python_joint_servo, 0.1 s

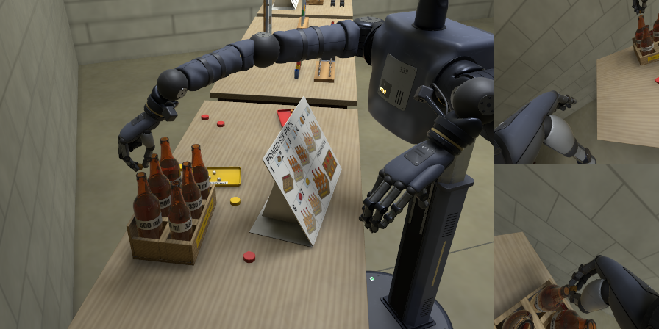R joints 91 4 -94 33 70 -60 42, 786 -87 285, 0 0 -100, 99 -11 0, 7, tips 15 36 124, 24 57 125, 6 57 124, -10 43 55, -22 42 51. L joints 0 74 36 126 79 -96 26, 403 412 400, 0 0 -100, -100 0 0, 96, tips 15 12 123, 21 -106 124, 4 -106 125, -13 -107 122, -28 -104 102. Torso joints 800. Base. Camera 848 918 903, -27 -79 -54, -94 34 -2
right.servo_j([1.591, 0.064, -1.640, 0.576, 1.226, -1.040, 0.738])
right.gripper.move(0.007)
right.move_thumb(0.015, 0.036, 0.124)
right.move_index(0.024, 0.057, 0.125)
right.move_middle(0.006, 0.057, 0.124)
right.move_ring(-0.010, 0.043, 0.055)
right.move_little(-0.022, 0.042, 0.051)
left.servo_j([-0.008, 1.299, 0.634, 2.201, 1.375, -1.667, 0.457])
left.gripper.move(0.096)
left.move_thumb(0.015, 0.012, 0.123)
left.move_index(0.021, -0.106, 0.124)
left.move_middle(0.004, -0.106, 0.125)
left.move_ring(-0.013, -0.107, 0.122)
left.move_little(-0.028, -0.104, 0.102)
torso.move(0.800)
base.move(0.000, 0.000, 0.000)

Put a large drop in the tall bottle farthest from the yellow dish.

right.servo_j([1.571, 0.063, -1.642, 0.577, 1.213, -1.023, 0.749])
right.gripper.move(0.000)
right.move_thumb(0.015, 0.045, 0.121)
right.move_index(0.023, 0.052, 0.123)
right.move_middle(0.006, 0.052, 0.122)
right.move_ring(-0.011, 0.044, 0.055)
right.move_little(-0.021, 0.041, 0.051)
left.servo_j([-0.007, 1.299, 0.635, 2.203, 1.375, -1.668, 0.458])
